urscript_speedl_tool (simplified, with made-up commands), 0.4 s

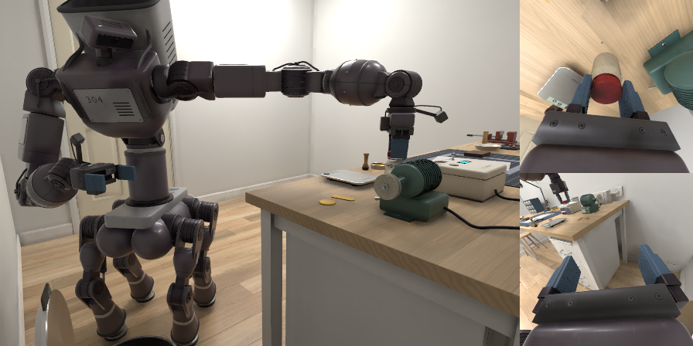R -366 185 777, 94 -1 -34, -34 0 -94, 94. L 364 136 828, -1 100 -1, -27 -2 -96, 44. Camera 1005, 0 22 98, 100 1 0

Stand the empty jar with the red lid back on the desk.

right: speedl(in_tool([0.000, 0.000, 0.000, 0.00, 0.00, 0.00]), a=5)
right: rq_move(1)
left: speedl(in_tool([0.003, -0.001, 0.043, 0.01, 0.01, -0.01]), a=5)
left: rq_move(162)
